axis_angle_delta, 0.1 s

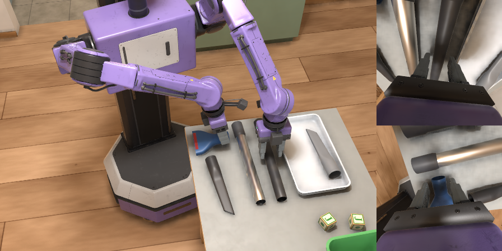R 426 129 44, 6 24 -97, 96 -27 -1, 50. L 555 230 43, 11 -3 -99, 27 96 0, 45. Base. Camera 1190 -280 1111, -60 23 -76, 39 92 -3

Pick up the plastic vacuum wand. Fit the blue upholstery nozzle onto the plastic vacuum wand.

right position: 0.0 0.0 -2.3; rotation: 0.81 -0.58 -0.01 0.1
left position: 0.0 0.0 -2.3; rotation: 0.26 -0.94 -0.22 0.1
base: 0.0 0.0 0.0
